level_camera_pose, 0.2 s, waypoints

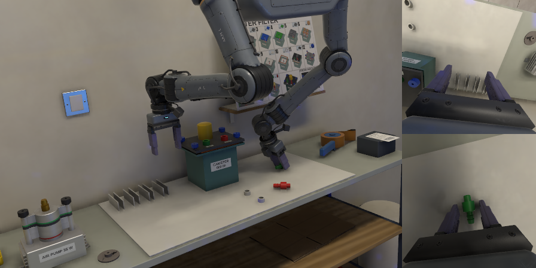R 277 623 1643, 38 90 22, 51 -1 -86, 46. L -153 413 1335, 0 100 0, -85 0 -53, 76. Base. Camera 651, -3 27 96, 100 9 0
R569656661538590522551499414046 L462603584500600500415500447076 B500500500

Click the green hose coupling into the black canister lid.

R569656661537590522551500414046
